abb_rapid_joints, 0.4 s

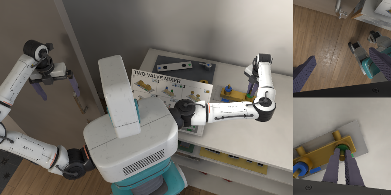R joints 88 118 -95 81 -88 84 -137, 147 -719 84, 0 0 -100, -98 -18 0, 13. L joints 157 38 -113 96 -38 106 -144, 330 191 443, 0 0 -100, -34 -94 0, 128. Torso joints 396. Base. Camera -458 91 1337, 55 -19 -81, -43 -90 -8
T_ROB_R: MoveAbsJ [88.3,118.4,-94.7,81.5,-88.3,83.8,-137.1], vmax, fine, tool0;
T_ROB_R: g_MoveTo 12.9;
T_ROB_L: MoveAbsJ [156.7,38.0,-112.9,96.4,-37.6,106.1,-144.3], vmax, fine, tool0;
T_ROB_L: g_MoveTo 128.0;
Set_torso [396.1];
Set_base [0.0,0.0,0.0];

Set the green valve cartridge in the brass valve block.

T_ROB_R: MoveAbsJ [88.3,118.4,-94.7,81.5,-88.3,83.7,-137.1], vmax, fine, tool0;
T_ROB_R: g_MoveTo 33.9;
T_ROB_L: MoveAbsJ [156.7,37.9,-112.9,96.3,-37.6,106.2,-144.4], vmax, fine, tool0;
Set_base [-0.1,0.0,0.0];
